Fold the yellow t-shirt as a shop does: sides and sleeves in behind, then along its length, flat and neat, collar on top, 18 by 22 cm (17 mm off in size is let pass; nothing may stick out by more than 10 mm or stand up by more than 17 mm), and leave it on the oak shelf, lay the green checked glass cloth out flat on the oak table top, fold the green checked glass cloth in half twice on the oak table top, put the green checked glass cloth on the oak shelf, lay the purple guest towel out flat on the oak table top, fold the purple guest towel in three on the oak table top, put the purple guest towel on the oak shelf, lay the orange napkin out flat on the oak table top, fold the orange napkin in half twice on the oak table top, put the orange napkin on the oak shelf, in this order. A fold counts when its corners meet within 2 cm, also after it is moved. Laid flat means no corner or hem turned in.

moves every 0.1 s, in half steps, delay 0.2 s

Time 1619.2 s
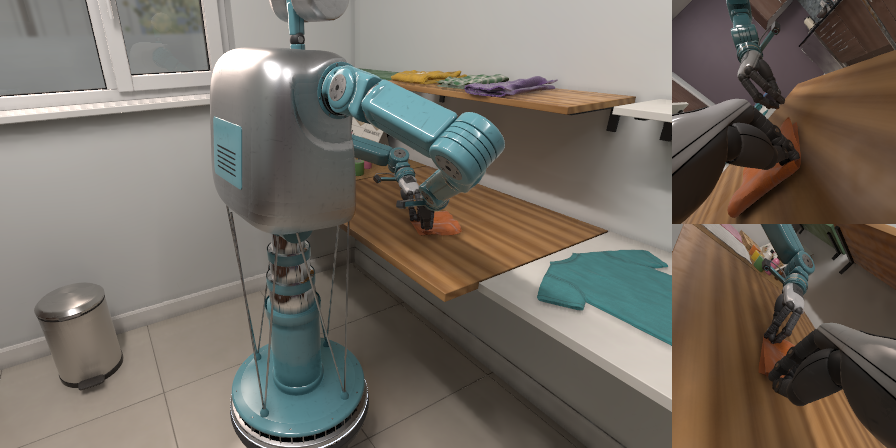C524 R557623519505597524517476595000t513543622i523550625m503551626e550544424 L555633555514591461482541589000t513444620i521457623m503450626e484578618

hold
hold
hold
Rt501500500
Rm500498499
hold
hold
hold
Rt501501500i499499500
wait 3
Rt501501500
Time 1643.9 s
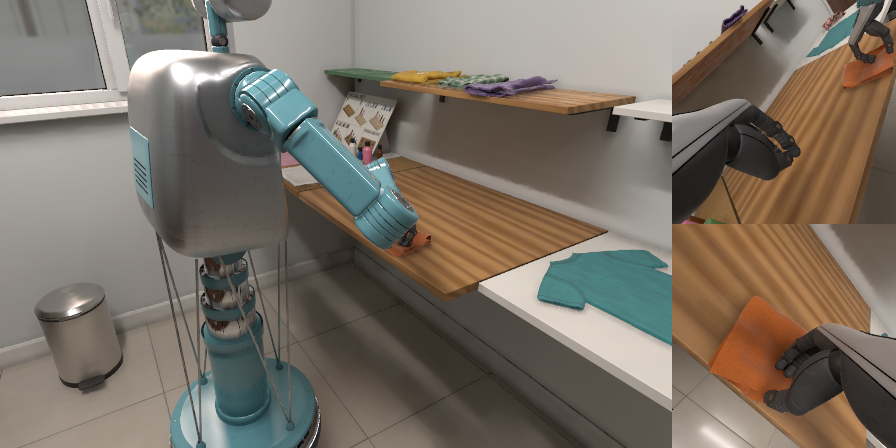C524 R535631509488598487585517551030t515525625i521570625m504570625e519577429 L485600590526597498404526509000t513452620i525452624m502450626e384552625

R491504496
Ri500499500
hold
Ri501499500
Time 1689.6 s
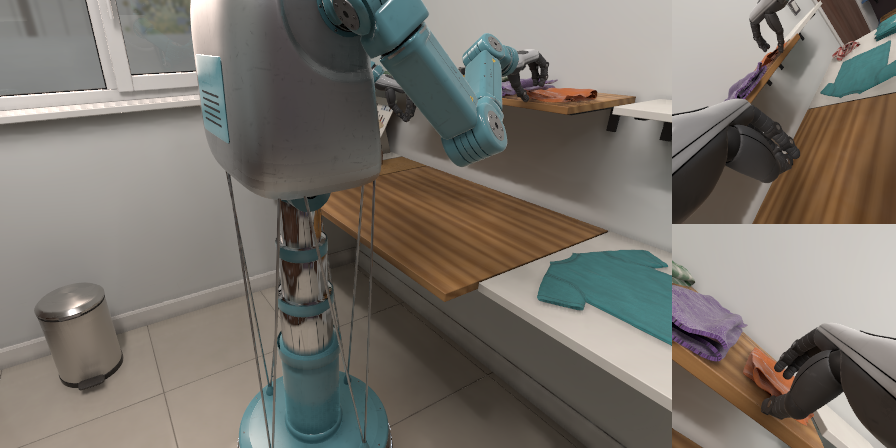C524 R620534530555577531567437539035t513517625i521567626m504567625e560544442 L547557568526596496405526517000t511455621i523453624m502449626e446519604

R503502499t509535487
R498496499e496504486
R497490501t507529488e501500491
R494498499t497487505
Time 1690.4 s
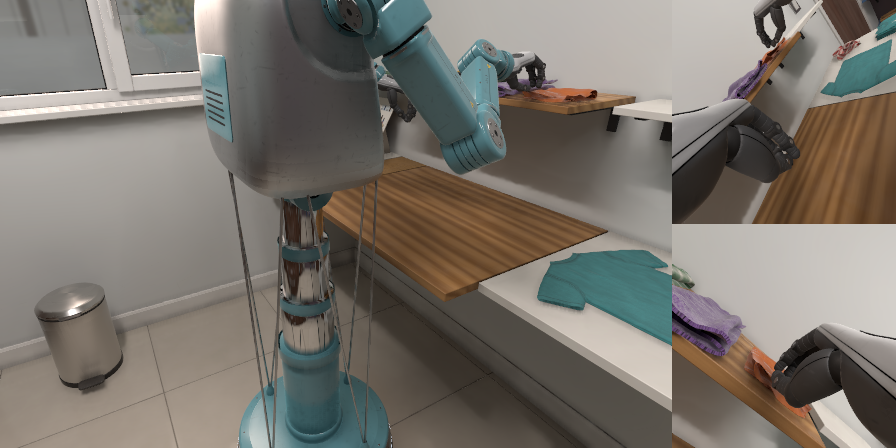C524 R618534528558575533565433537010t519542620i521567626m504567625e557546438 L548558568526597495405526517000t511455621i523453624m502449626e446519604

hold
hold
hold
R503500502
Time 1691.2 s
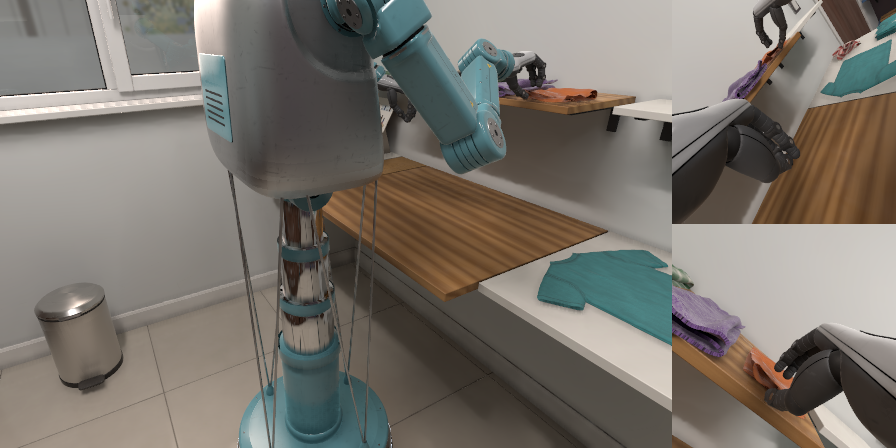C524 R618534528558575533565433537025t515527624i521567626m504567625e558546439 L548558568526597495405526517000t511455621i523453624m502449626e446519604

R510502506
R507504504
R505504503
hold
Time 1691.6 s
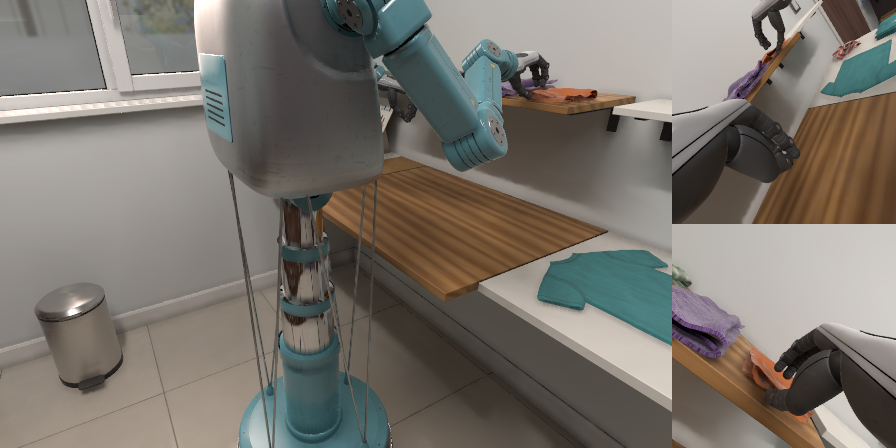C524 R621534529558575533565433537025t515527624i521567626m504567625e558545440 L548558568526597495405526517000t511455621i523453624m502449626e446519604

hold
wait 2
R502500501
R505500503
R507500504
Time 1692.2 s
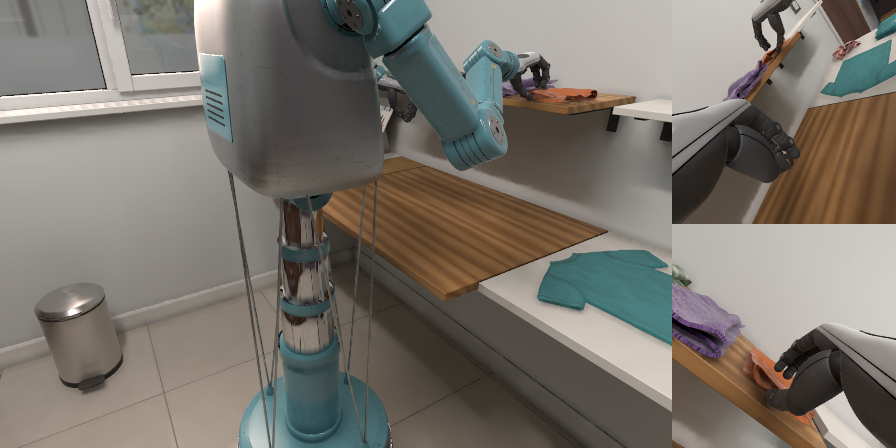C524 R622534530558575533565433537025t515527624i521567626m504567625e559545440 L548558568526597495405526517000t511455621i523453624m502449626e446519604

R507500504
R509500505
R509500505
R507500504
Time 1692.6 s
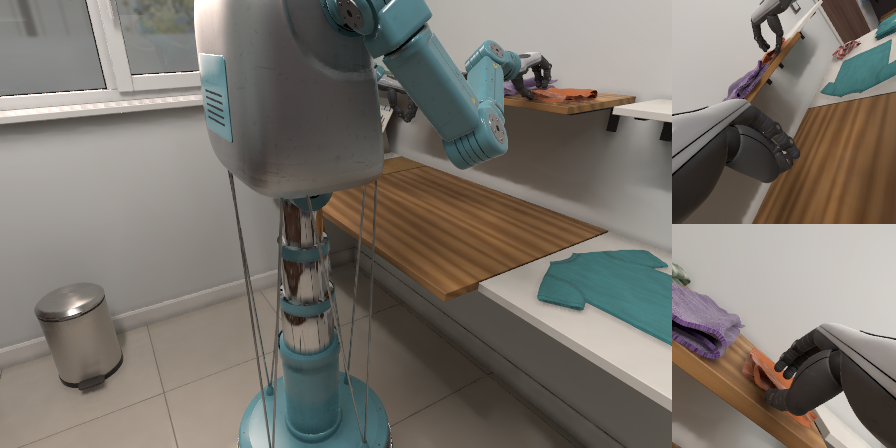C524 R623534531558575533565433537025t515527624i521567626m504567625e559544441 L548558568526597495405526517000t511455621i523453624m502449626e446519604

R503500502
R502500501
hold
hold
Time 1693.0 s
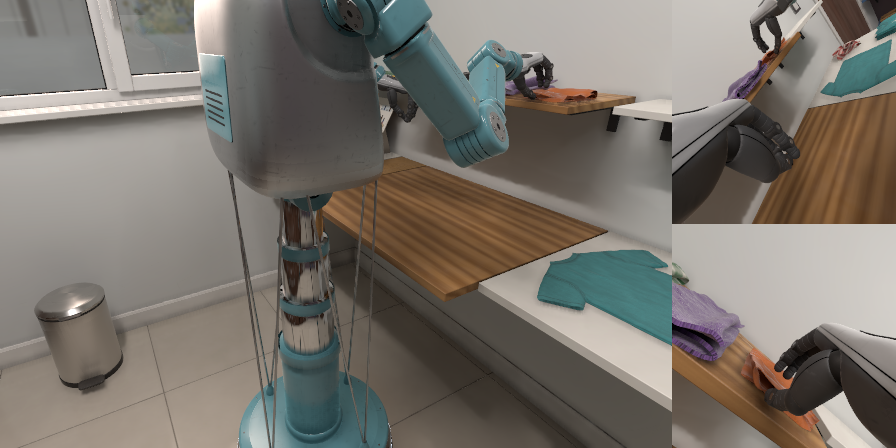C524 R624534531558575533565433537025t515527624i521567626m504567625e559544442 L548558568526597495405526517000t511455621i523453624m502449626e446519604

R495498497t500497500i500503499m500503500
R490496494t500491500i500508499m500508500
R487494490497500505500t500486500i500514500m500513500
R488490489494500510500t500483500i500517500m500517500
R488490489493500512500t500480500i500516500m500516500
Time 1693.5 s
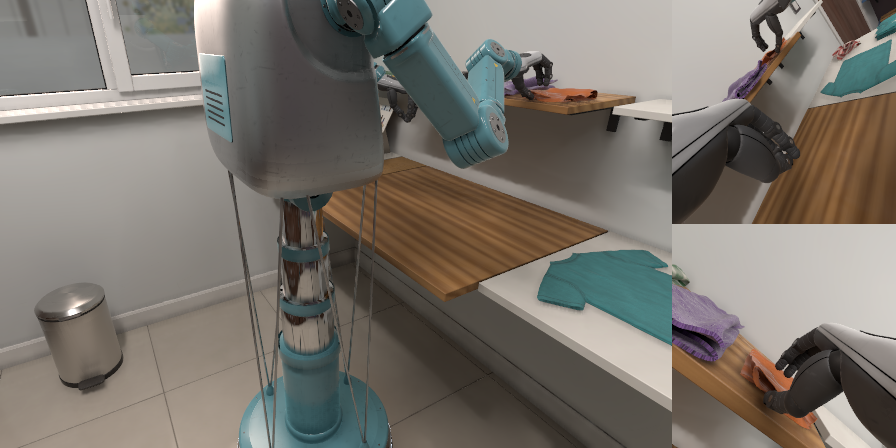C524 R623534530558575533565434537035t515522624i521572625m504572625e559544441 L548558568526597495405526517000t511455621i523453624m502449626e446519604

R489494487493500512500t500481500
R492496486493502512500t500490500
R495496485493500512500t500499500
R500498488493500512500t500503500
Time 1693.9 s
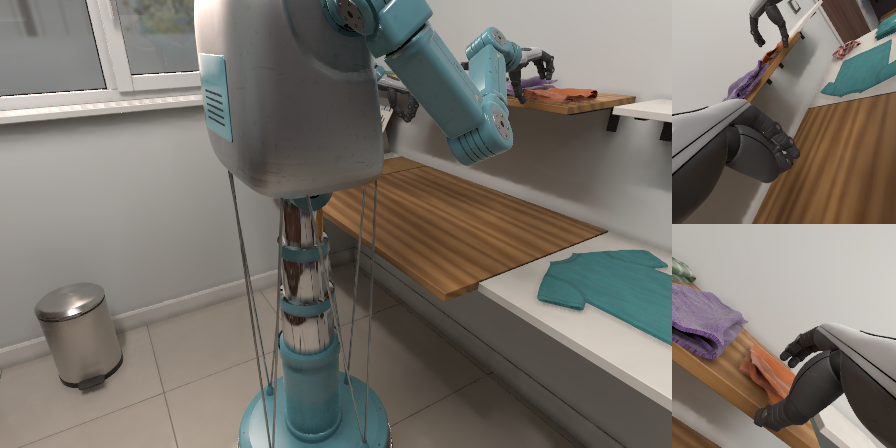C524 R620532528551581529570441540074t515500624i521590625m504590625e561543441 L548558568526597495405526517000t511455621i523453624m502449626e446519604

R503500490493500512500t500503500
R505502491493500512500
R508504491493500512500
R509504492493500512500
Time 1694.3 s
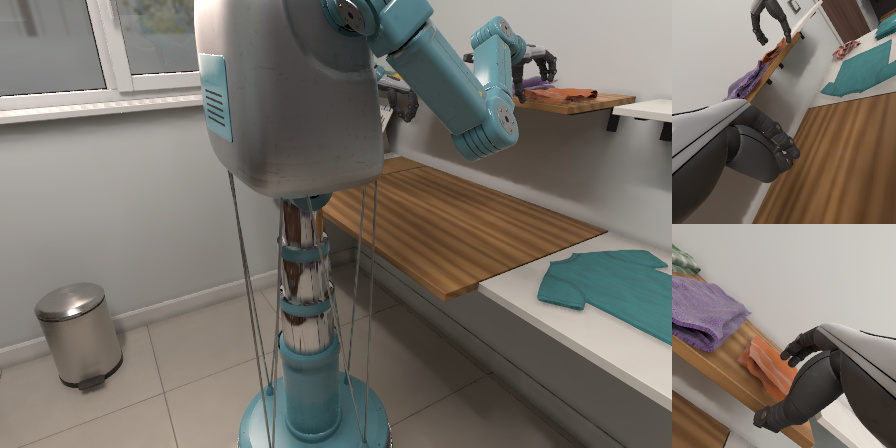C524 R620532525543587525575450543074t515502624i521591625m504590625e563541442 L548558568526597495405526517000t511455621i523453624m502449626e446519604

R509504496493500512500
R510504499494500510500
R509504501495500509500e513486505
R511504502495500509500
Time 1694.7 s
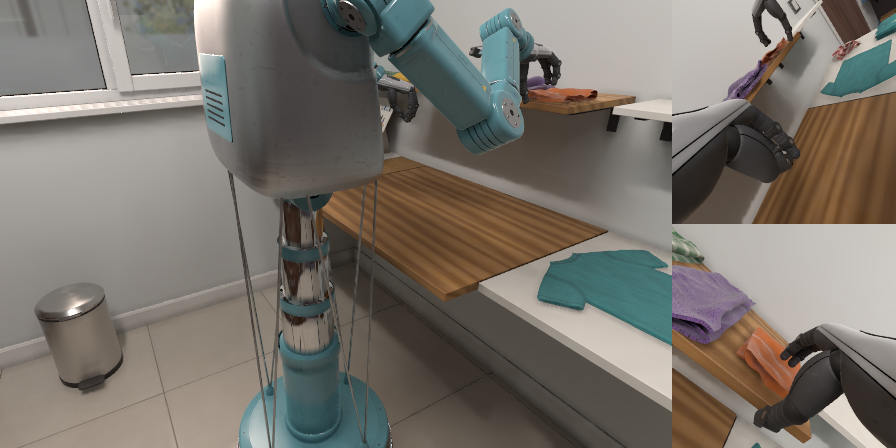C524 R622534523535591520579459545073t515502624i521591625m504590625e565538443 L548558568526597495405526517000t511455621i523453624m502449626e446519604

R512506503496500507500
R513506505497500505500
R510506506
R507508504
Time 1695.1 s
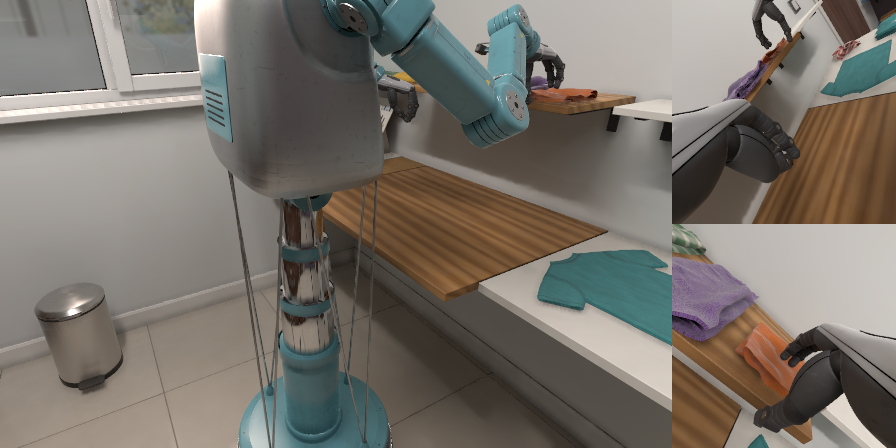C524 R624535524530594517581465547073t515502624i521591625m504590625e568535444 L548558568526597495405526517000t511455621i523453624m502449626e446520604

R505508503
hold
hold
hold
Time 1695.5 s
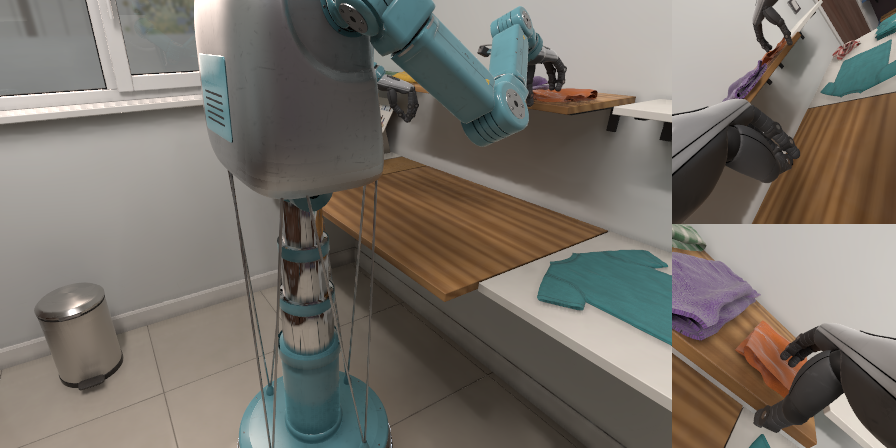C524 R625536525529594517582466547073t515502624i521591625m504590625e568535445 L548558568526597495405526517000t511455621i523453624m502449626e446520604

R500502500
hold
R500506500
R500508500
R500512500
R500512500
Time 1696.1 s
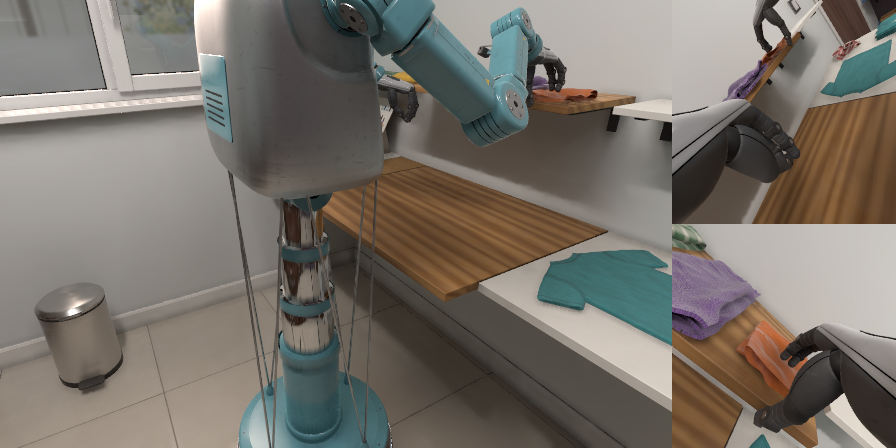C524 R625537525529594517582466547073t515502624i521591625m504590625e568535445 L548558568526597495405526517000t511455621i523453624m502449626e446520604

R500512500
R500512500
R500512500
R502510501
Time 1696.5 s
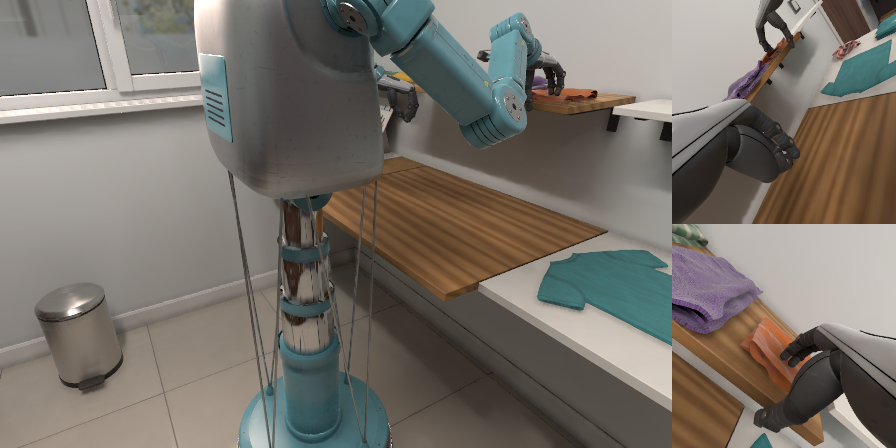C524 R625539525529594517582466547073t515502624i521591625m504590625e567536445 L548558568526597495405526517000t511455621i523453624m502449626e446520604

R502506501
R500504500
hold
hold
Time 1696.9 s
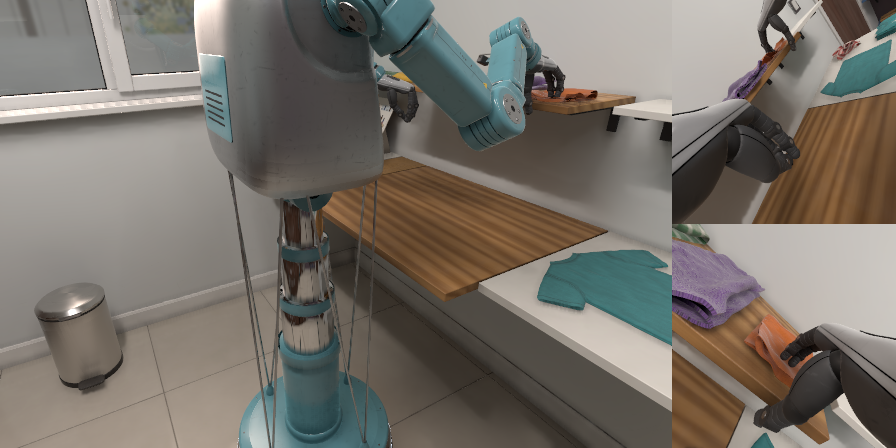C524 R625541525530594517582466547073t515502624i521591625m504591625e566537445 L548558568526597495405526517000t511455621i523453624m502449626e446520604

R500502500500500500500
R498502499
R493502496
R490502494
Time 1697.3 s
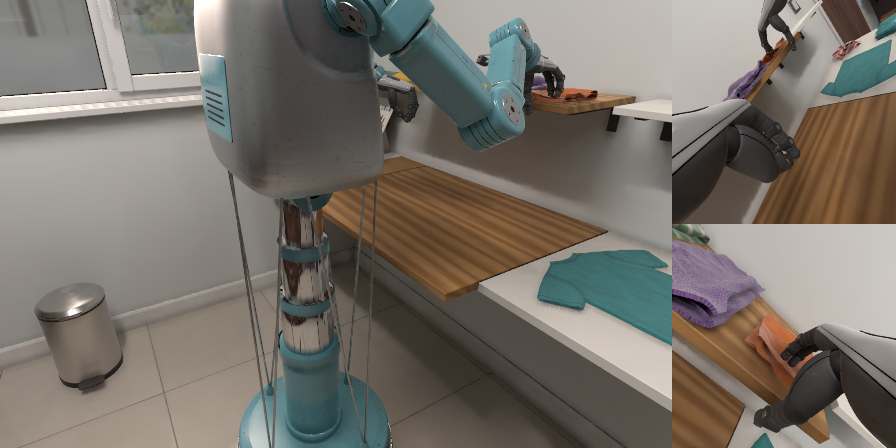C524 R625541525530594517581466547074t515502624i521591625m504591625e566537444 L548558568526597495405526517000t511455621i523453624m502449626e446520604

R488502493
R488502493
R486502492
R486502492
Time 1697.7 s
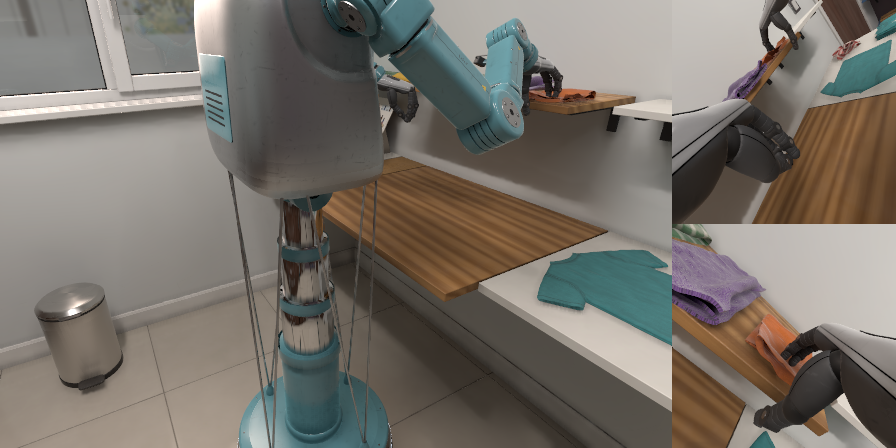C524 R623541523530594517581465547074t515502624i521591625m504592625e565538443 L548558568526597495405526517000t511455621i523453624m502449626e446520604

R486502492m500498501
R486502492i500499501m500497501
R488502493
R490502494m500496500
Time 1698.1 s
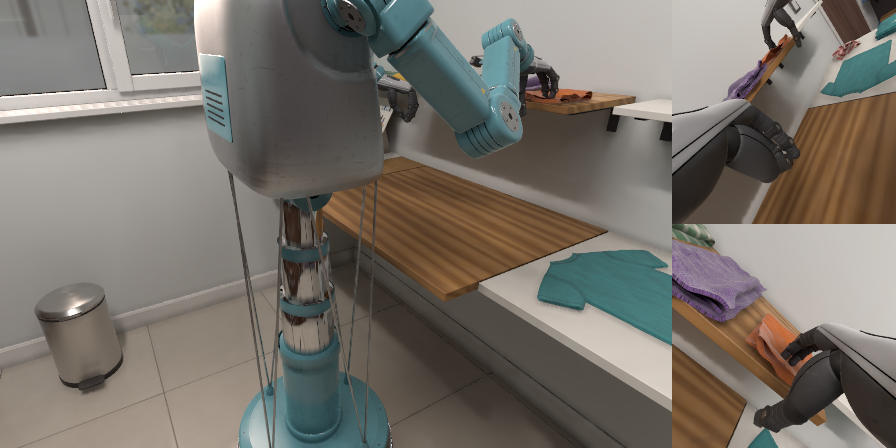C524 R620541522530594517581465547075t515502624i521591625m504593626e564539441 L548558568526597495405526517000t511455621i523453624m502449626e446520604

R493502496m500496500
R497502498
R498502499m500496500
Ri500499499
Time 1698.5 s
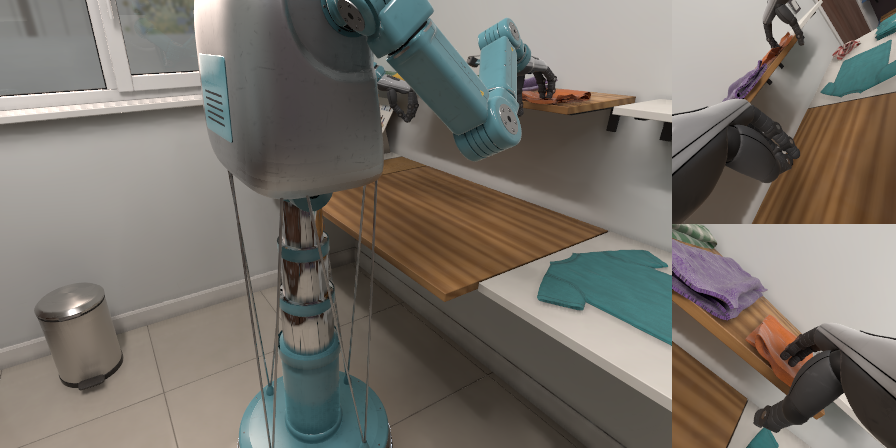C524 R618541521530594517581465547074t515502624i521591626m504592626e564540440 L548558568526597495405526517000t511455621i523453624m502449626e446520604

Rm500496499
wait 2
Ri500501500
R498502499
R497502498
R496502495
hold
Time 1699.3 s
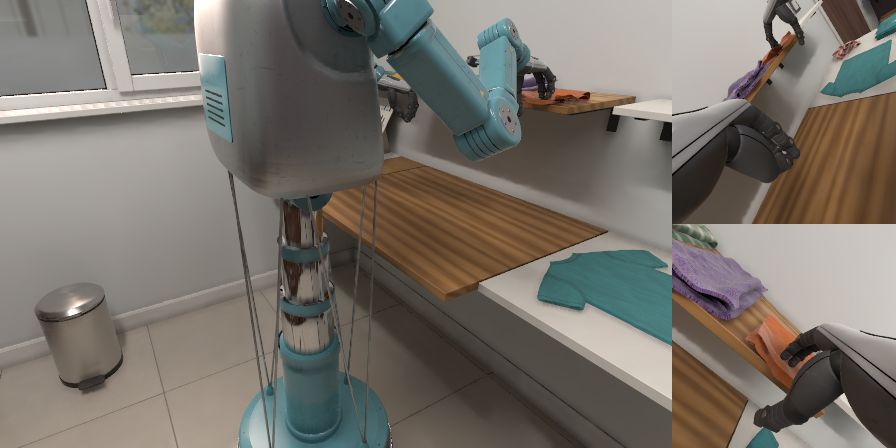C524 R618541520530594517581465547073t515502624i521591625m504590625e564540440 L548558568526597495405526517000t511455621i523453624m502449626e446520604

R498502499
R498502499m500498501
hold
hold
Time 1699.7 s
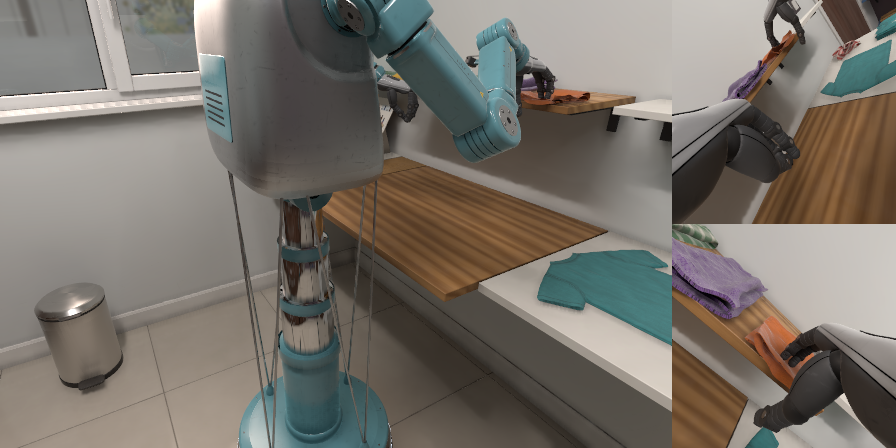C524 R617541520530594517581465547073t515502624i521591625m504590625e563541440 L548558568526597495405526517000t511455621i523453624m502449626e446520604

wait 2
R502496501t500507500i500493500m500494500
R502490501t500512500i500487500m500489499
R504484500502500497500t500513500i500487500m500488499
R505482499504500493500t500512500i500489500m500488500
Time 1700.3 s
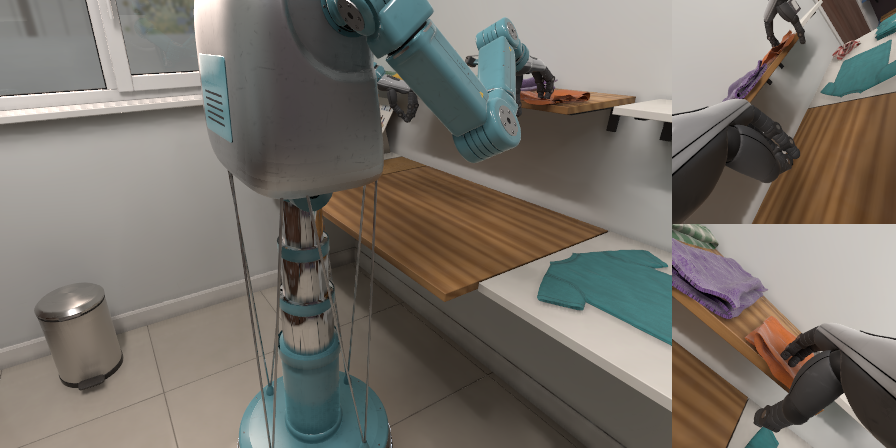C524 R617541520530594517581466547071t515503624i521589625m504590626e563541440 L548558568526597495405526517000t511455621i523453624m502449626e446520604

R506486497506500490500t500504500i500495500m500496500
R508492498508500486500t500502500i500496500m500496500
R509496496510500483500t500502500m500497500
R509500496510500483500t500501500i500499500m500499500
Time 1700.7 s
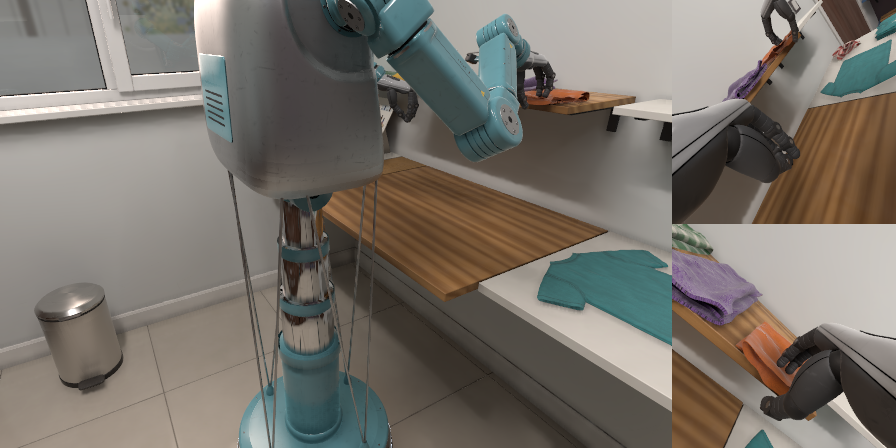C524 R618538520534592519580461546043t515517624i521575625m504576625e564541439 L548558568526597495405526517000t511455621i523453624m502449626e446520604

R509504496510500483500t501512498i500493499m500496499
R506506497509500484500t500501500i500499500m500499500
R505506499509500484500t500509498i500494499m500496499e487510479
R506504501509500484500t499496501i500504501m500501501
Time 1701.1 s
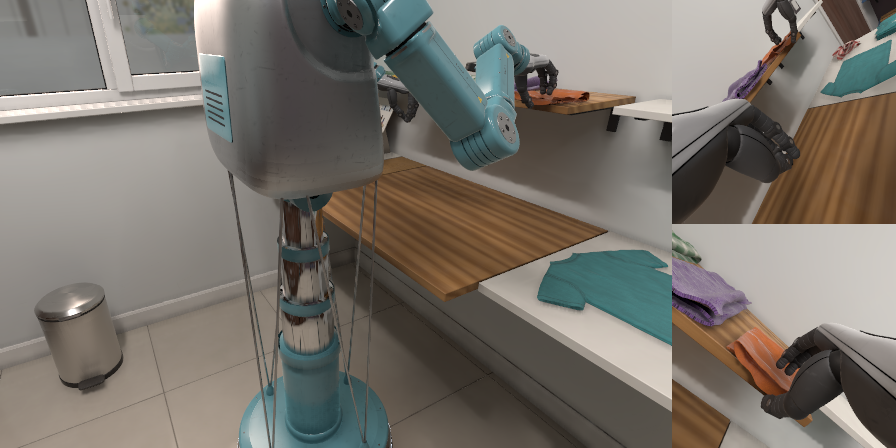C524 R620537519545586526574448543037t515520624i521572625m504574625e561543435 L548558568526597495405526517000t511455621i523453624m502449626e446520604

R506504501509500484500
R503504502508500486500
R503504502505500491500
R504504500503500495500
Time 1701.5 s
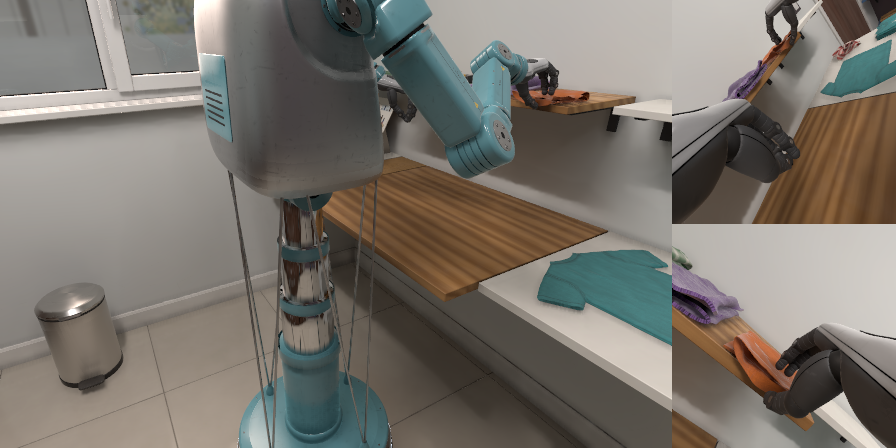C524 R622538519554578531568437539035t515522624i521572625m504573625e558546431 L548558568526597495405526517000t511455621i523453624m502449626e446519604

hold
hold
hold
R495502501t501498500i500502500m500502500
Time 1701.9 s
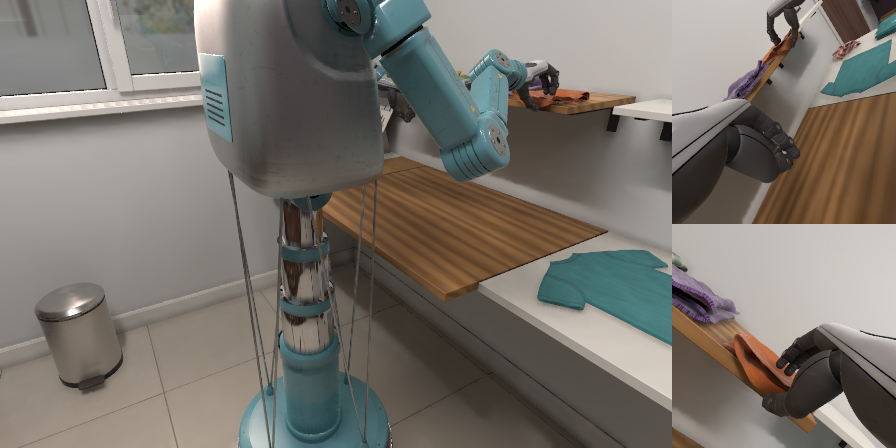C524 R623539520558574533564433537038t515520624i521573626m504573625e556547430 L548558568526597495405526517000t511455621i523453624m502449626e446519604

R492504502t501492500i500508500m500508500
R492504502t500489500i500511500m500511500
R493504500
R496506500
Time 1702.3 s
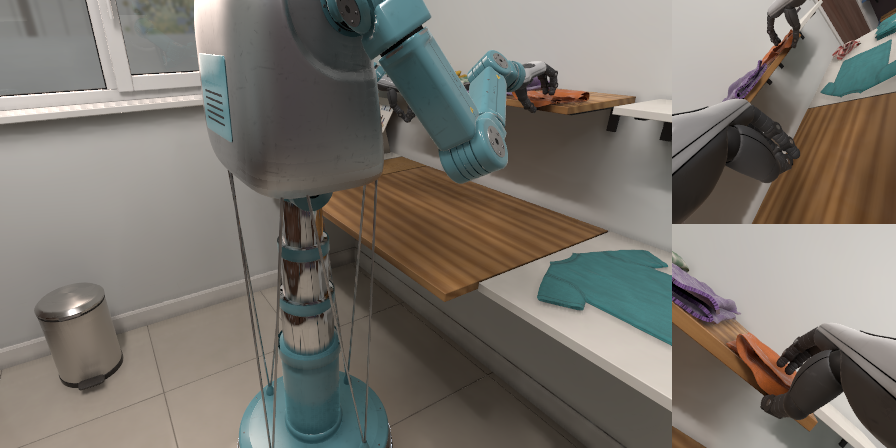C524 R622539520558574533564433537047t515516624i521578626m504578626e555547431 L548558568526597495405526517000t511455621i523453624m502449626e446519604

R499506502
R501506503
R503504502
R505504503
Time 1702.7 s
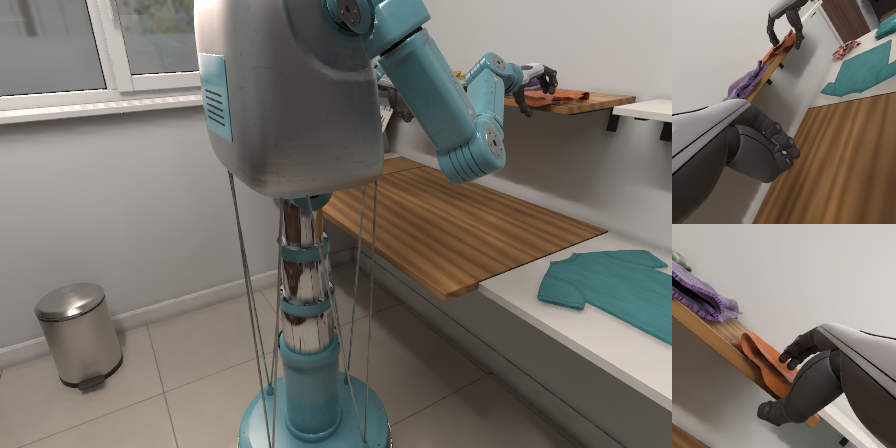C524 R621540520558574533564433537060t515509624i521584626m504584625e555548431 L548558568526597495405526517000t511455621i523453624m502449626e446519604

R507504504
R505502503
R503500502
hold
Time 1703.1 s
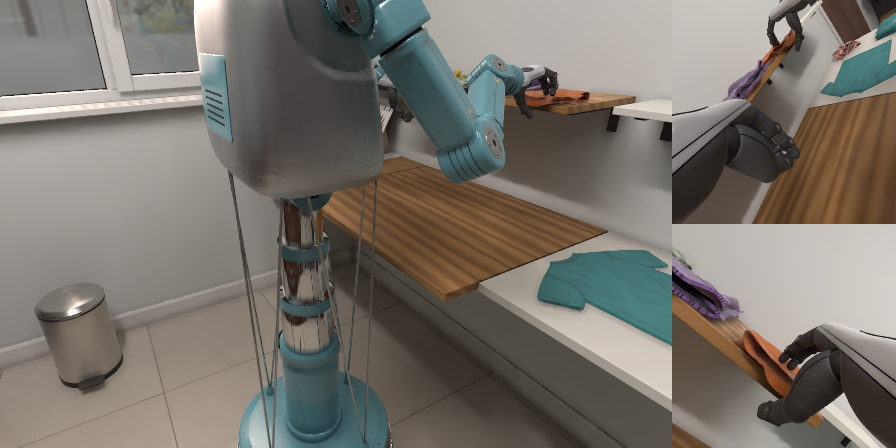C524 R622541521558574533564433537060t515509624i521585626m504584625e555548431 L548558568526597495405526517000t511455621i523453624m502449626e446519604

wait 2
R502500501
hold
R502500504
R503498506
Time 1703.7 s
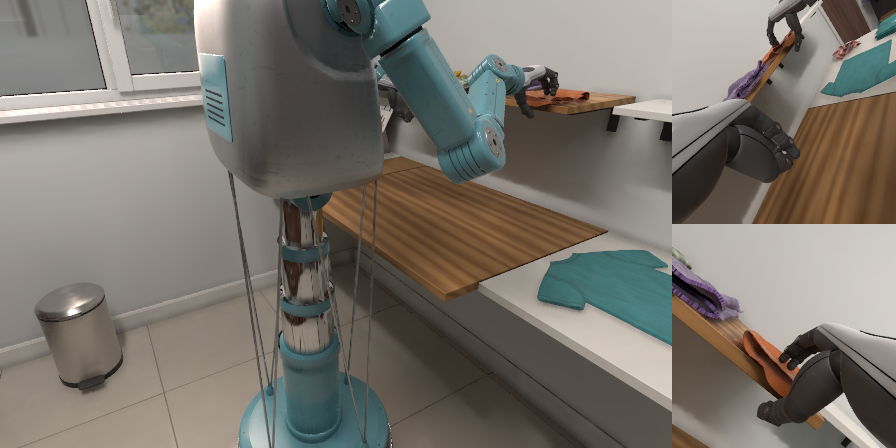C524 R622541521558574533564433537060t515509624i521585626m504584625e555548431 L548558568526597495405526517000t511455621i523453624m502449626e446519604

R503498506
R505498507
R505498507
R503500506
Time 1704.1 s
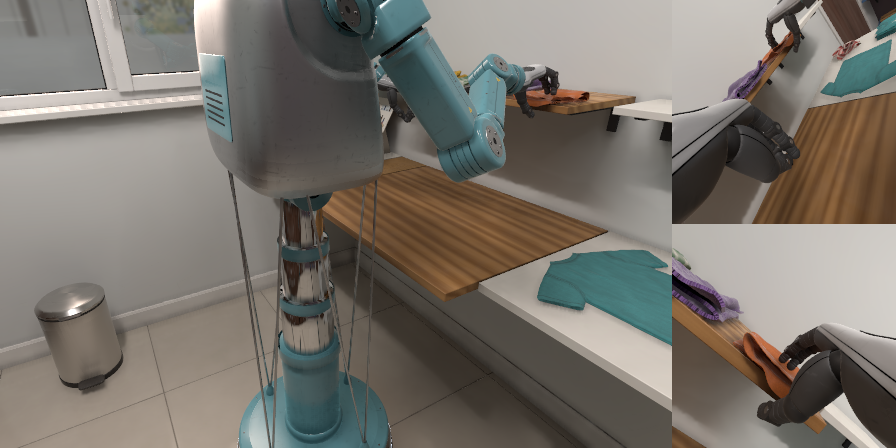C524 R623541522558574533564433537060t515509624i521585626m504584625e555548433 L548558568526597495405526517000t511455621i523453624m502449626e446519604

R502500504
hold
hold
hold
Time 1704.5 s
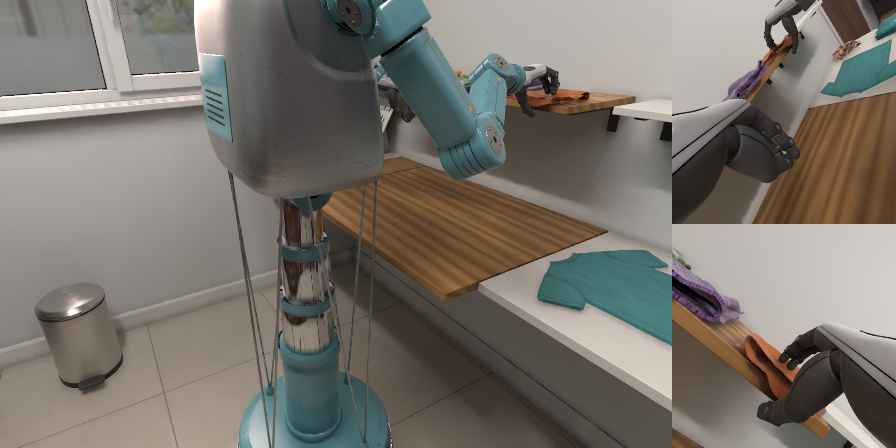C524 R624541523558574533565433537060t515509624i521585626m504584625e556547434 L548558568526597495405526517000t511455621i523453624m502449626e446519604

R497496501t500507500i500495500m500494500
R497492501t500512500i500489500m500489500
R497490498t500513500i500488500m500488500
R497490498t500499500i500488500m500488500
R498490496t501503499i500497499m500499499
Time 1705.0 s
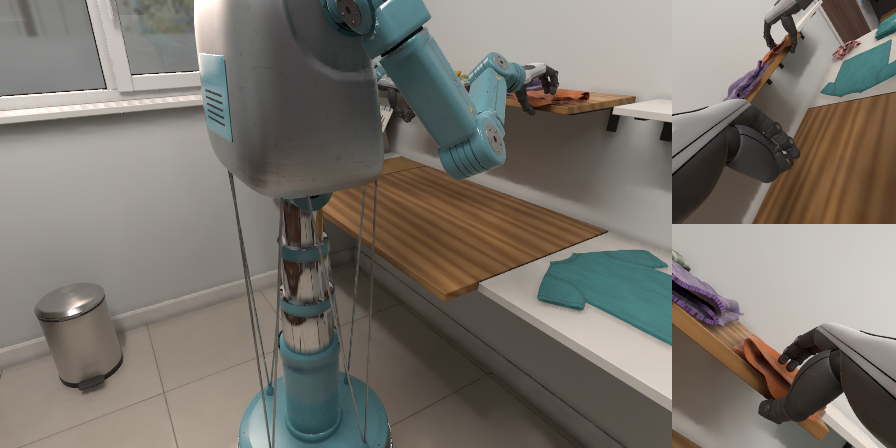C524 R624540523558575533565433537051t515513625i521580626m504579626e556547434 L548558568526597495405526517000t511455621i523453624m502449626e446519604

R498490499t501509499i500496499m500499499
R497492498i500497499m500500499
R497492498
R498494496t500506499i500498500m500498500
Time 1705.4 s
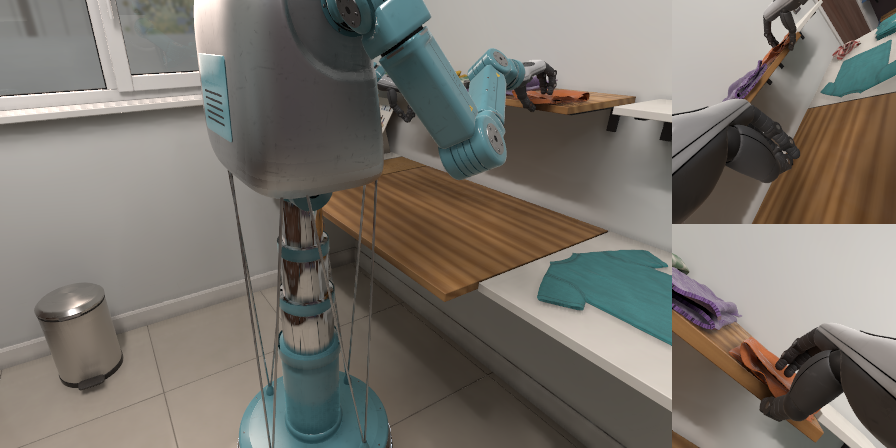C524 R623538523558574533564433537039t515516624i521570625m504571625e556547434 L548558568526597495405526517000t511455621i523453624m502449626e446519604

R497492498t500506499i500498500m500497500
R497492498i500498500
R497492498t500504500i500498500m500498500
R497492498t500504500i500498500m500498500
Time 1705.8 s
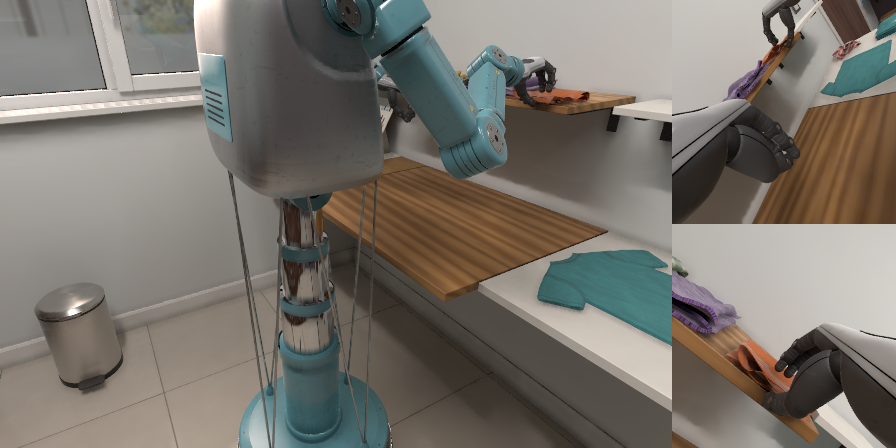C524 R622536522558574533565433537030t515522624i521567625m504569625e556547434 L548558568526597495405526517000t511455621i523453624m502449626e446519604

R497492498t500504500i500497500m500497500
R497492498t500505499i500496499m500497500
R497492498t500501501i500501501m500499501
R500494500t500508498i500496499m500498499
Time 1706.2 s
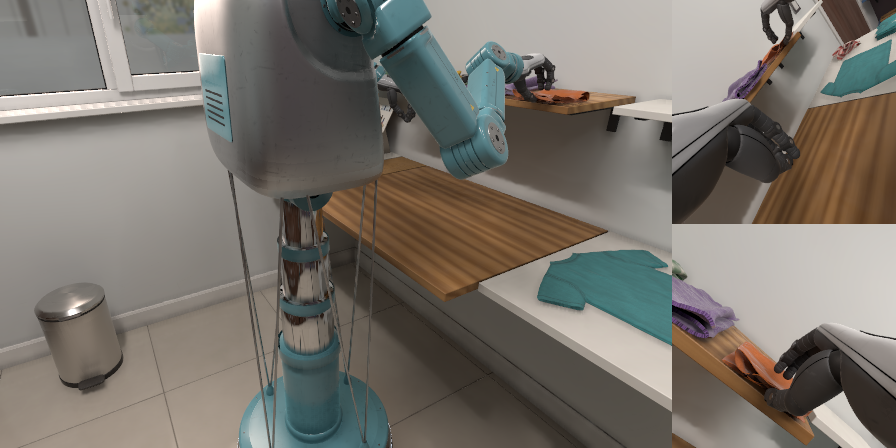C524 R621535522558574533565433537022t516527624i521564625m504566625e557547434 L548558568526597495405526517000t511455621i523453624m502449626e446519604

Rt502520494i499488496m500494498
Rt500501500i500499500m500499500
Rt499492503i500506502m500502502
Rt499486504i501510503m500504502
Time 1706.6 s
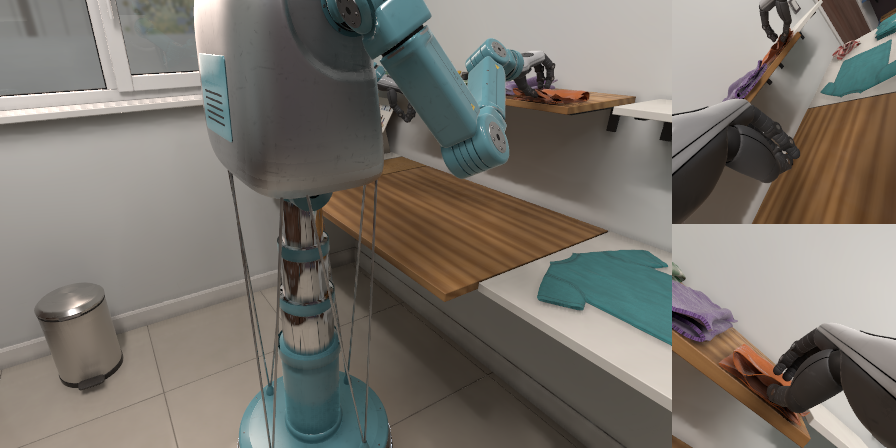C524 R621533522558574533564433537009t516537622i521558623m504563624e557546434 L548558568526597495405526517000t511455621i523453624m502449626e446519604

Rt499493502i500505501
Rt500498500
hold
Rt500505500i500497500m500497500
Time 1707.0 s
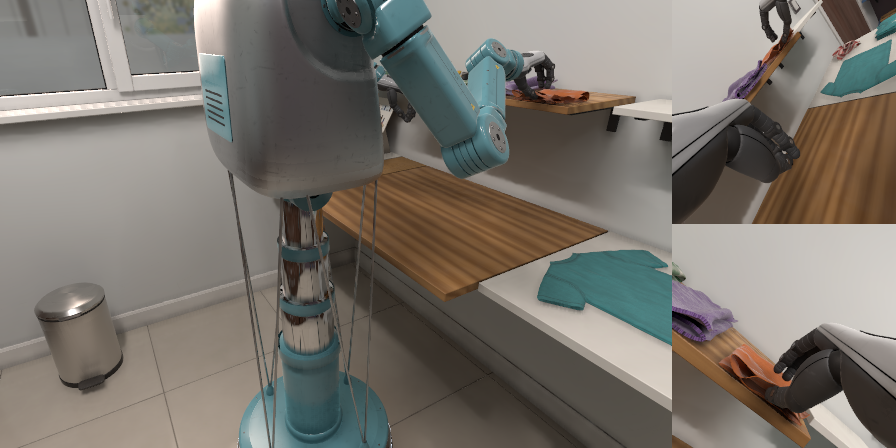C524 R621533522558574533564433537022t515528625i521565625m504565626e557546434 L548558568526597495405526517000t511455621i523453624m502449626e446519604

R502500501t500506500i500495500m500494500
Ri500495500
Rt500505500i500495500m500494500
Rt500504500i500495500m500494500
Rt500504500i500495500m500494500
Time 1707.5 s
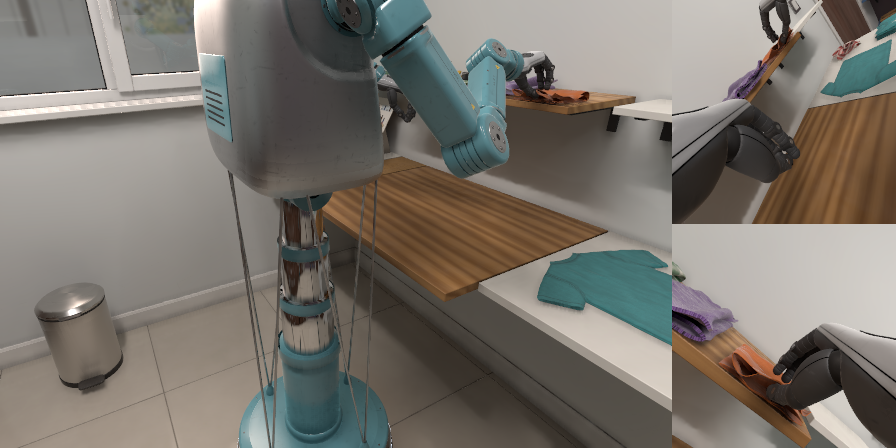C524 R621533522558574533564433537012t515533624i521561625m504560626e557546434 L548558568526597495405526517000t511455621i523453624m502449626e446519604

Rt500505500i500494500m500494500
Rt500505500i500494500m500494500
Rt500505500i500494500m500494500
Rt500507499i500493498m500495499
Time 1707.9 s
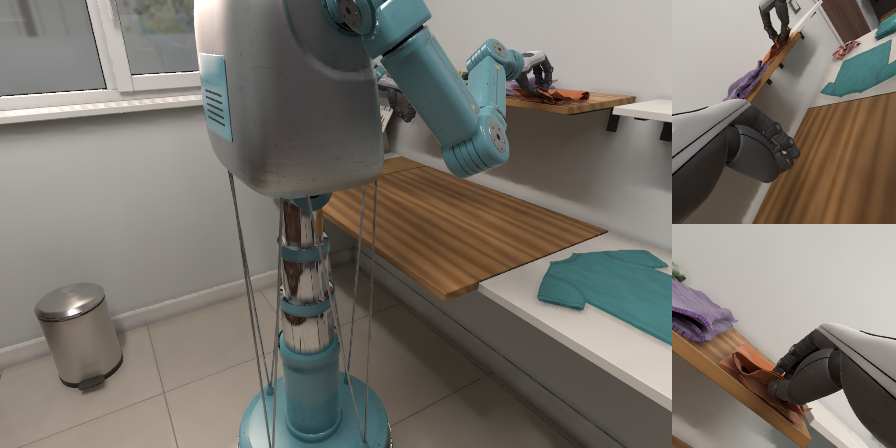C524 R621533522558574533564433537001t515538625i521555626m504553626e557546434 L548558568526597495405526517000t511455621i523453624m502449626e446519604

R498502499t500507499i500493498
Rt500509497i499494498m500496498
Rt501514495i499492497m501495497
R498500499t501518494i499489496m501494497
